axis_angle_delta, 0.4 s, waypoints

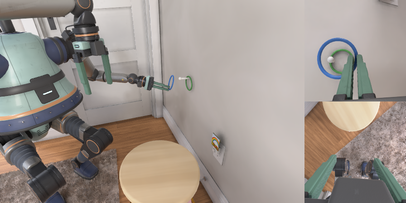R 409 43 779, 0 0 -100, 0 -100 0, 80. L 411 522 578, 95 21 -22, -15 -29 -94, 6. Camera 816 -277 960, -48 74 -46, 85 51 -7

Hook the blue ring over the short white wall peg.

right position: 0.0 0.0 0.0
left position: 2.3 1.9 0.1; rotation: 0.18 -0.65 0.74 6.1; gripper: 0.0
